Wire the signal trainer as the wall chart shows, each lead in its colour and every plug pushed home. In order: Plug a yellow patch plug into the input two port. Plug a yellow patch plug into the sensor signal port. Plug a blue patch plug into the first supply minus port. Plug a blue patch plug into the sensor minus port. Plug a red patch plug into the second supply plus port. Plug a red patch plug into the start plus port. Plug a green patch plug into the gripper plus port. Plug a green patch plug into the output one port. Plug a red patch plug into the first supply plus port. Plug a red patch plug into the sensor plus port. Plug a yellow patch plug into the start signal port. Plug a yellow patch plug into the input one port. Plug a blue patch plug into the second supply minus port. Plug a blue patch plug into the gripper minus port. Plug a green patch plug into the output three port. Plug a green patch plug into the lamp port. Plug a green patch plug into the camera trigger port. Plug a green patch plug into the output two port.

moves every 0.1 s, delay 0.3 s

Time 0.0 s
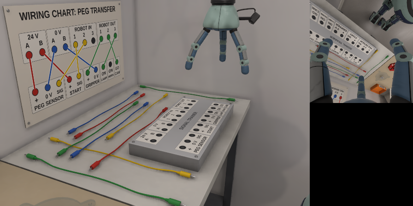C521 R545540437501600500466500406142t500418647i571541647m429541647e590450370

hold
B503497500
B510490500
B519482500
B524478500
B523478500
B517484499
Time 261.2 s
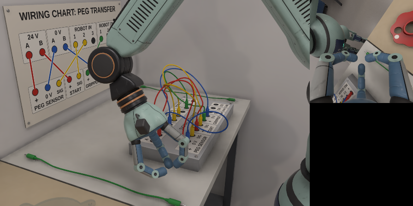C521 R512585376551582473425557534021t500481632i516509632m485509632e538469389

R500510500
R500504500
R500501500
hold
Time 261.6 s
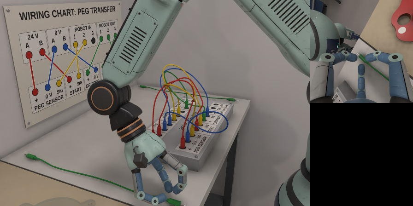C521 R512598376552582474427558536022t500481633i517510632m484510632e530476390

hold
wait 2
R504502504501500500500
R507505507
R505509505
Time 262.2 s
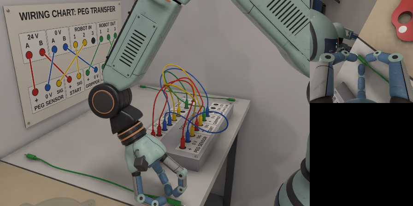C521 R512599376551582474426557536022t500481633i517510632m484510632e529477390

R502511502
R500510500
R499507500
R500504500
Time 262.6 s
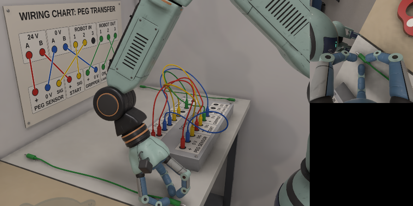C521 R514602378551582475426557536022t500481633i517510632m484510632e528478391

Rt500505500i496499501m504500501
Ri496500501
Rt500505500i496500501m504500501
R501503499t500504500i495499500m505500500
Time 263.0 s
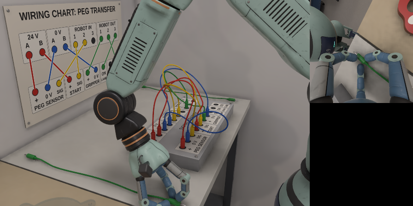C521 R513603378551582475426557537021t500481633i517508632m484507631e528479391

Rt500499500i497501500m505500500
Rt500501499i497500498m502500499
Rt500503498i496499497m503499498
Rm502500498
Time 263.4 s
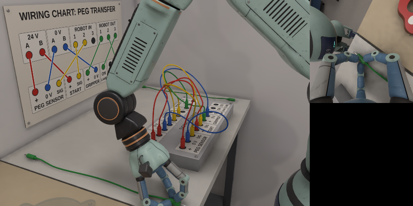C521 R513603378551582475426557536012t500486633i513506633m488506632e528479391

R501500500
R501496500i495499498m503500498
R499490500i495498497m504499497
R495483502i494498496m506498496
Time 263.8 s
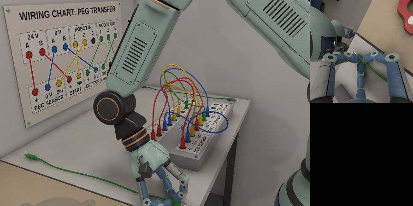C521 R513604378551582475426557536011t500487631i513505632m488505632e528479391

R494479503t500501500i494497496
R494477503t500502499i493497495m507498495
R496482502500499499500i492497495m508497495
R498491501t500502499i491497494m509497494
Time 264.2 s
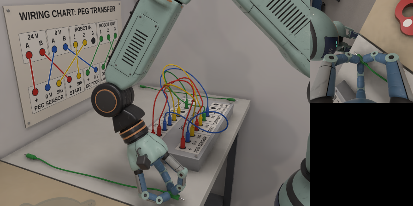C521 R512598378551582475426557536010t500488631i512505632m488505632e530477391

Rt500502499m510497493
Ri490497493
hold
hold
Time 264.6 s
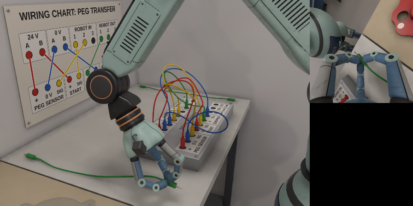C521 R511592379552582476426557536009t500489630i512505632m488504631e533474390

hold
R495491502500500501500t500501500
R490479506500499503500
R484466509500497507500i490498493
R479456512500495510500
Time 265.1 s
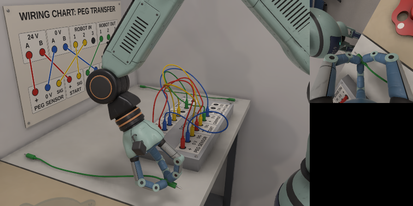C521 R511592379552582476426557536008t500489630i512505632m488504631e533474390

R475451517501494511500t500500501
R472450523501494512500m510498493
R471454529500494512500
R470459535500493512500
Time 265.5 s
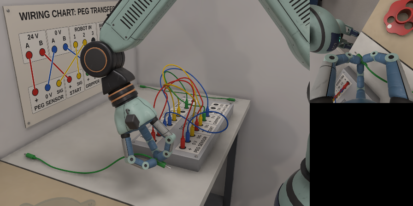C521 R504578383545587477420550532008t500489630i512505631m488504631e541467390

R469467541501493513500
R470474547501494513500i490499493
R472482552501494512500
R474488556501493513500m511498493
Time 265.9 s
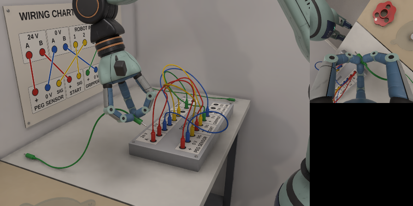C521 R490558395530594481409534524008t500489630i512505631m488504631e548463392

R479493559501493513500i489499493
R486497561501494513500t500500501
R493501562501494513500
R500503563501494513500m511499493
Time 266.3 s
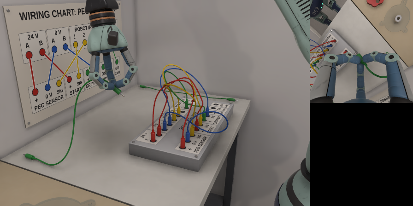C521 R477549418513598484402515515009t500489630i512505631m488504631e547465398

R507505564501494513500
R513507563502494513500
R517509562502494514500
R520510560501494513500
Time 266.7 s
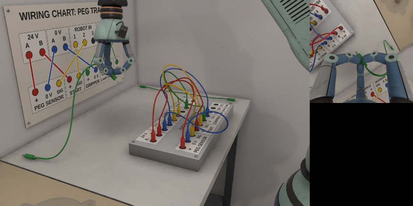C521 R473549445495599484400496506009t500489631i512505631m488504631e547468409

R523510560501494513500
R525511558501494513500m511499492
R530511556501494513500
R534511553501494513500t500499501
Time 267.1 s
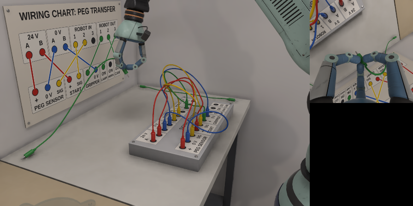C521 R479552472478596483403477496009t500489631i512505631m488504631e550471421

R540512550501494513500m512499492
R544513545501494513500
R549513539501494513500
R552514534501493512500
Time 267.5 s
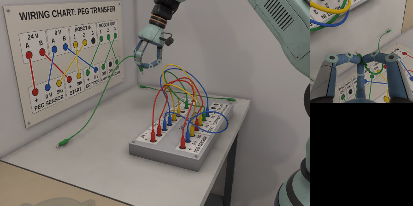C521 R491556496461590481410458487009t500489631i512505631m487504631e556478435

R554518527501493512500
R555523519501494512500
R552529505501496509500
R546534492501498506500
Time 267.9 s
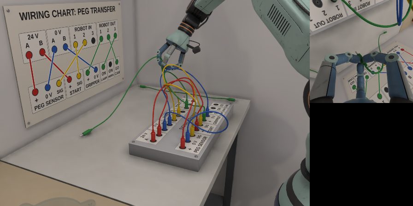C521 R514563516445580476423440477009t500488632i512505631m488505631e570488452

R534532487
R523528488500499500500
R512522492
R505516496
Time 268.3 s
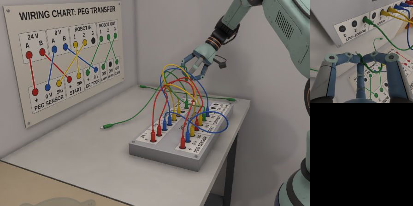C521 R534574517436573474433431473009t500488632i512505631m488505631e579490456

R501509499
R500504500
hold
hold
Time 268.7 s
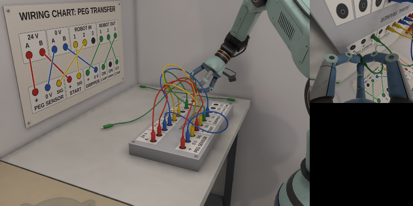C521 R540584514436572473433431472009t500488632i512505631m488505631e581492458

R500500500m512500492
hold
hold
R498504499502500500500m512500493
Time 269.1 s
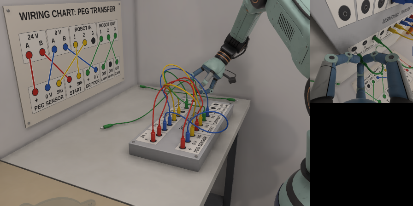C521 R540585514437573473433431472009t500488632i512505631m488505631e581492458

R495507498503500500500
R496507498502500501500
R499505500
R500504500501500500500
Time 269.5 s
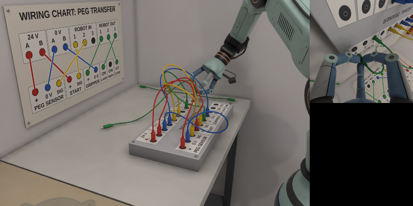C521 R540586513437573474433431471010t500488632i512505631m488505631e581492458

R500505500501500499500
R500505500501500498500
R500505500501500497500t500504496i491497494m508497495
hold
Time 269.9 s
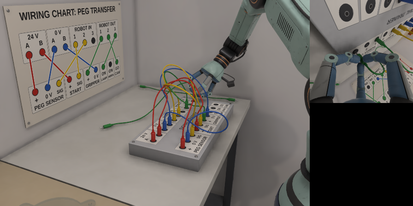C521 R539588513436573475434432470010t500488632i512505631m488505631e580492458

R500500500500500500500t500503497
Rt500501500i491497495
Rm509498495
hold
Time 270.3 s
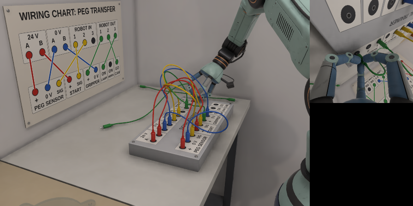C521 R539590513438575476432434469008t500490629i512505631m488505631e579492458

Ri491497494m509498494
hold
hold
R499501501500500499500
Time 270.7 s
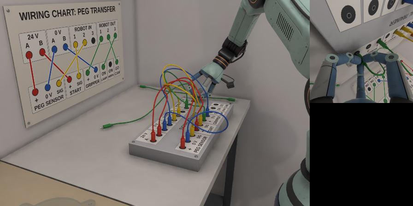C521 R539590513438575476432434469008t500491629i512505632m488505632e579492458

hold
R500502500t500500501
Rm510498494
R500501500
hold
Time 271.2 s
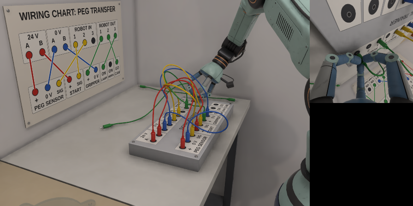C521 R539590513439575476431434469008t500491629i512505632m488505632e579492458

Ri492497494m509498494
R499501500502500495500i496499497m504499497
R498500500504500489500t500499500i501500500m499500500
R497500499505499486500t500498500i501501500m499501500
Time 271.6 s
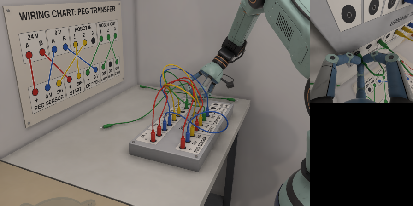C521 R539590513439575476431434469008t500491629i512505632m488505632e579492458

R497500499505499485500
R497499499505499485500t500499500
R497498499506500484500
R497499499506500484500
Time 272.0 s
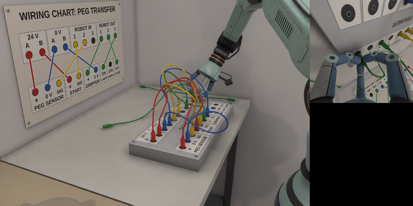C521 R539590513452585481422448465010t500489629i513506631m487505631e574488453

R497499499505499485500
R498500500504499490500
R499500500502500495500
Rt500501499
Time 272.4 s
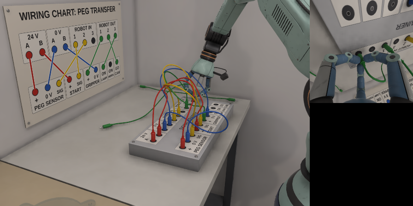C521 R538590513473596488413471461011t500488630i514506632m487506632e569484448

Rt500497502i498501501m502501501
Rt500497503i496499501m504500501
Rm504499501
Rt500503499i496498497m505498497
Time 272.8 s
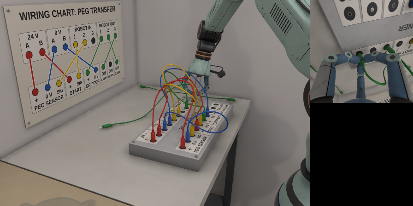C521 R538590513480597491411478460011t500488630i513506632m487506632e567483447

R501502501t500510494i489494490m511494490
R502504501t500515489i483491483m517490483
R501505500t500513491i483491485
R499506499t500513491m516491486
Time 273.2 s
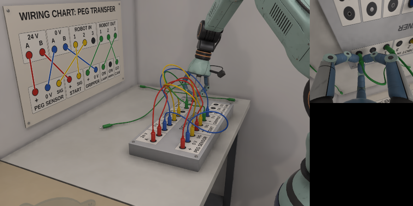C521 R538590513480597491411478460009t500486632i511506632m489506632e567484447

R499508499
R499509500
R499509500
R499509500
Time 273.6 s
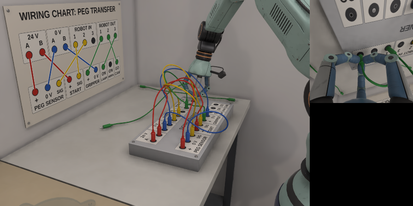C521 R539591513480598491411478460007t500488631i510506630m490506630e567484448

hold
hold
R499503500
R499500500t500509494i487492490m513492490
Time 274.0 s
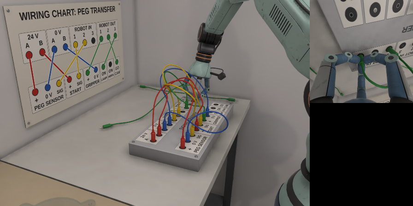C521 R539592513480598491411478460008t500488630i510506630m490506630e567485448

R499499500t500503498i495497497m505497497
R499496500t500499500i500501500m499501500
R499488500t500497500i502502500m498502500
R500476500499503501500t500500499i500501499m500500499
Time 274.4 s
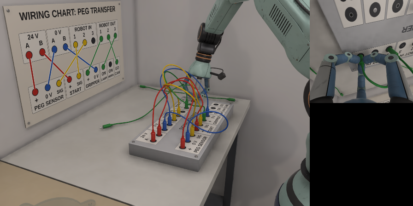C521 R539592513480598491411478460007t500488631i510506631m490506631e567485448

R501463500496515501500t500498499i501501499m499501499
R500453499492526501500t500494501i506503501m494503501
R498446499490532500500t500482504i517509504m483510504
R494443498488535500500t500493502i507503502m493504502
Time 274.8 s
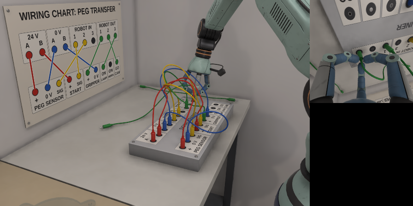C521 R538587513479597491411477461011t500486631i511507631m489507631e568482446

R482449493487535500500t500488503i513507504m487507504
R469458488487535500500t500496500i502501499m497501499
R457474483486535499500t500498499i502501499m498501499
R449490479485534499500t500503498i493496498m506497498
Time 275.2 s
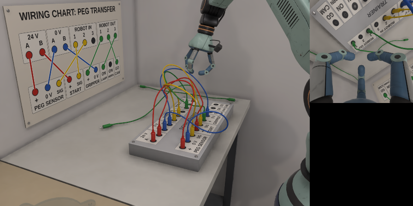C521 R537564513474596488404475509035t500473633i522513633m478513633e571475440

R445502479484535499500t500509499i495497500
R445507479484535498500t500507500i495498500
R446508479484534498500i495498500m504498500
R446509478483534498500t500503500m504498500
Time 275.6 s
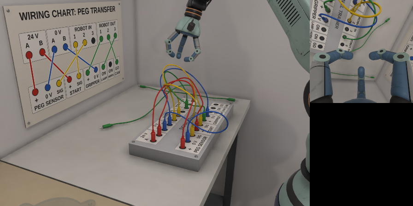C521 R520552505469594484422485561040t500471633i524513633m476514633e566473436

R447511478483533497500
R447515478482533496500t500499500m501499500
R450523479481533496500t500503498i495496497m505497497
R455532481481532496500t500502500i500499500m500499500
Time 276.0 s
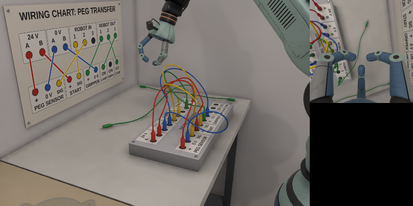C521 R496555496464591479464507593026t500478633i518511633m482511632e558476434

R462541483481532495500t500503499i496497498m504498498
R469548485480532494500t500500501i502501501m498501502
R477552487480531494500
R483553489481529494500i503502501
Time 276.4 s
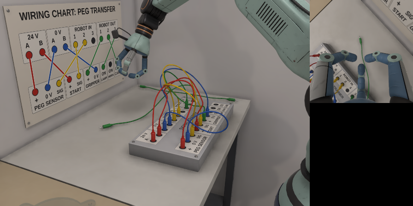C521 R474564486459587474513534593019t500481632i514508631m485509631e548484435

R488545492485523495500
R491537494489517496500
R494526495494509498500
R496517497
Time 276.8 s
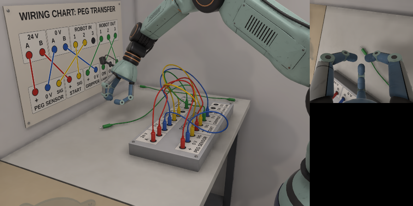C521 R462588479455583468559555559021t500481633i516509632m484509633e539498440

R498509498500500500500
R499504500
hold
hold
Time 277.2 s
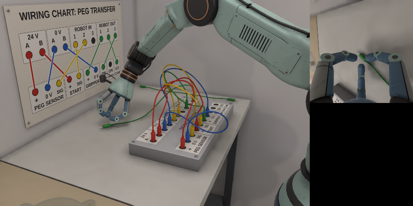C521 R459598477453582466567558547022t500481633i517510632m484509633e536503441

hold
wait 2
R502503495
R503507492
R502510494
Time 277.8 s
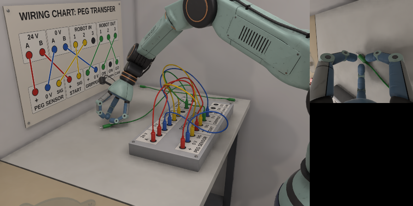C521 R459599477453582467566557548022t500481633i517510632m484509633e536503441

R500511498
R500510500
R500507500
Rm500501500
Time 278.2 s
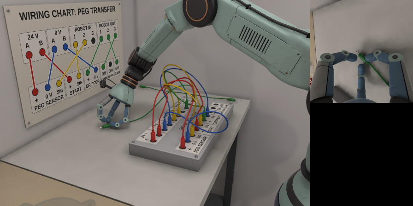C521 R460602475453582467566557548022t500481633i517510632m484509633e536503441

hold
R499504499m500503501
Rt500505500i496499501m504500501
hold
Rt500505500m504499501
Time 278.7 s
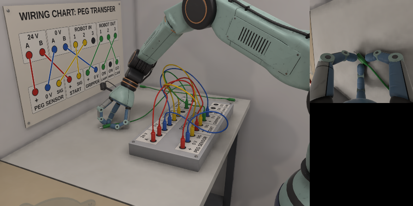C521 R460604475454582467567557548021t500481633i517509632m484508632e535504441

Rt500504500i495498500m505499500
Rt500500499i498500500m501501500
Rt500502498i496499497m504500497
R500501500i496499496
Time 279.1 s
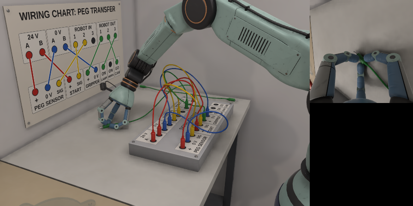C521 R460604475454582467567557548013t500486633i514507633m487506632e535504441

R500496499t500503499i495498497m505499498
R501490501t500503499i494498497m506499497
R504483503t500503499m507498496
R506479504i493497495m508497495
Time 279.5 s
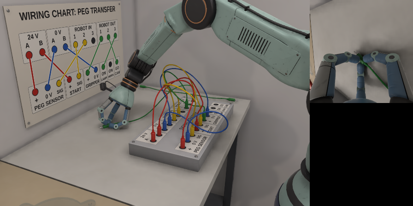C521 R460604475453582467567557548010t500487631i512506632m488505632e535504441

R505476504i492497495
R504482503t500502499i491497494m509497494
R502491501i490497494
Rt500503499i489497493m510497493
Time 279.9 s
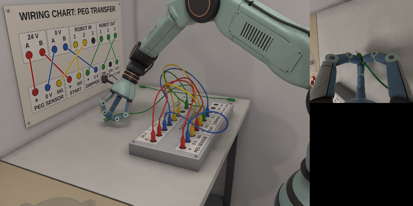C521 R461596476453582467567557548008t500490630i512505632m488505632e537500440

Rm511496493
hold
Ri489496492m511496492
Rm511497492
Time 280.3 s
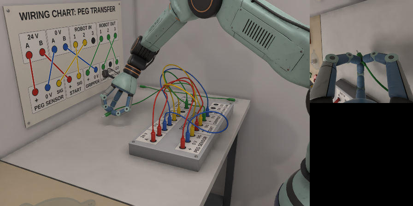C521 R462592476453582467567557548007t500490630i512505632m488504632e539497440

hold
Ri488496492
Rt500502499
Ri488497492
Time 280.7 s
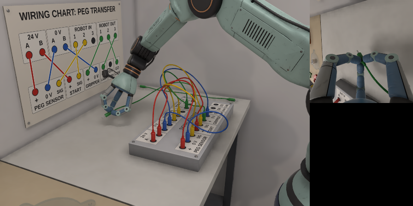C521 R462592476453582467566557548007t500490630i512505632m489504632e539497440

R500495500501499500500t500501500i489497493m510498493
R500485500502497501500i490498494m510499494
R499471500505492503500t500500501m509499494
R500458500509485506500
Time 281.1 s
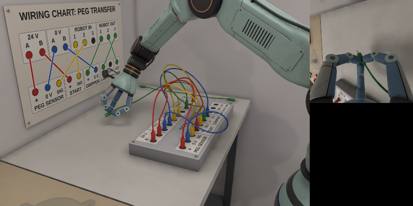C521 R462592476453582467566557548007t500490630i512506632m488504632e539497439

R500448500513480508500t500499501i491499494
R500442500515478508500
R502439500515477508500
R507439501515476509500
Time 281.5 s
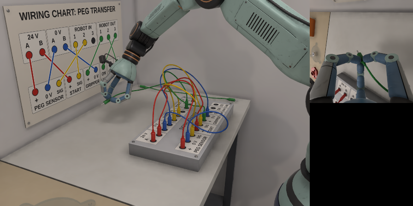C521 R462574477453582468549554568008t500490631i512506632m488504632e542489435

R519444503515475509500m509500495
R534453506515475508500i491499495
R547467508515476508500
R556482510515476508500
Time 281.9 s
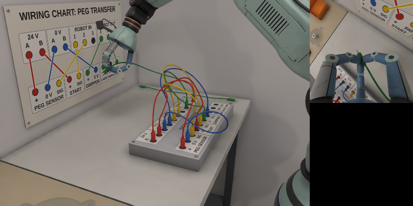C521 R464551477453583470518542589008t500489631i512506632m488504632e546481431

R560494511515475508500
R561499512515475507500
R562501512515475507500t500499501
R562501511515476507500
